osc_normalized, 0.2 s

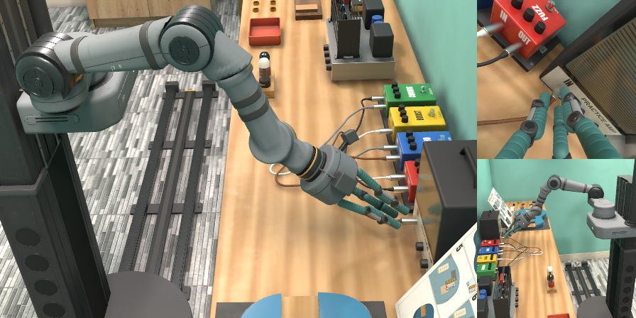R 712 -239 52, 79 0 -62, 62 0 79, 21. Base. Camera 497 -1173 884, -7 80 -59, 100 4 -6

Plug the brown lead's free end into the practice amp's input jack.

[-0.064, -0.003, 0.120, 0.000, 0.000, 0.000, 0.10, 0.000, 0.000, 0.000]
